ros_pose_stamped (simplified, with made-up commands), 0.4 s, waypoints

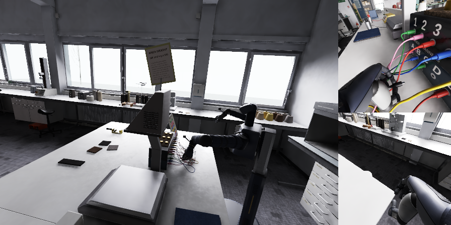R 459 -361 222, 30 37 -88, 64 -76 -10, 7, tips 17 32 106, 18 63 108, 6 43 74, -10 40 66, -22 39 60. L 481 397 32, 42 15 -89, 47 -88 7, 2, tips 17 -34 107, 19 -56 108, 7 -45 64, -10 -43 56, -22 -42 51. Base. Camera -54 1428 761, 55 -79 -25, -81 -59 7
right_pose: {position: {x: 0.4591, y: -0.3607, z: 0.2220}, orientation: {x: -0.914, y: -0.321, z: -0.210, w: 0.130}}
right_gripper: {position: 0.0066}
right_thumb: {thumb_x: 0.0173, thumb_y: 0.0315, thumb_z: 0.1060}
right_index: {index_x: 0.0179, index_y: 0.0629, index_z: 0.1083}
right_middle: {middle_x: 0.0064, middle_y: 0.0434, middle_z: 0.0742}
right_ring: {ring_x: -0.0099, ring_y: 0.0404, ring_z: 0.0661}
right_little: {little_x: -0.0215, little_y: 0.0392, little_z: 0.0598}
left_pose: {position: {x: 0.4814, y: 0.3966, z: 0.0317}, orientation: {x: -0.942, y: -0.244, z: -0.230, w: 0.022}}
left_gripper: {position: 0.0016}
left_thumb: {thumb_x: 0.0172, thumb_y: -0.0340, thumb_z: 0.1066}
left_index: {index_x: 0.0187, index_y: -0.0564, index_z: 0.1082}
left_middle: {middle_x: 0.0067, middle_y: -0.0449, middle_z: 0.0636}
left_ring: {ring_x: -0.0102, ring_y: -0.0428, ring_z: 0.0562}
left_little: {little_x: -0.0223, little_y: -0.0417, little_z: 0.0515}
base: {forward: 0.0000, left: 0.0000, turn_left: 0.000}

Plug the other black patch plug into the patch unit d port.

right_pose: {position: {x: 0.4587, y: -0.3606, z: 0.2222}, orientation: {x: -0.914, y: -0.321, z: -0.210, w: 0.130}}
right_gripper: {position: 0.0070}
right_thumb: {thumb_x: 0.0174, thumb_y: 0.0316, thumb_z: 0.1061}
right_index: {index_x: 0.0181, index_y: 0.0625, index_z: 0.1083}
right_middle: {middle_x: 0.0064, middle_y: 0.0435, middle_z: 0.0744}
right_ring: {ring_x: -0.0099, ring_y: 0.0401, ring_z: 0.0655}
right_little: {little_x: -0.0213, little_y: 0.0393, little_z: 0.0599}
left_pose: {position: {x: 0.5296, y: 0.4097, z: 0.0322}, orientation: {x: -0.939, y: -0.255, z: -0.230, w: 0.025}}
left_gripper: {position: 0.0000}
left_thumb: {thumb_x: 0.0182, thumb_y: -0.0397, thumb_z: 0.1044}
left_index: {index_x: 0.0197, index_y: -0.0510, index_z: 0.1053}
left_middle: {middle_x: 0.0067, middle_y: -0.0449, middle_z: 0.0637}
left_ring: {ring_x: -0.0103, ring_y: -0.0428, ring_z: 0.0561}
left_little: {little_x: -0.0217, little_y: -0.0418, little_z: 0.0510}
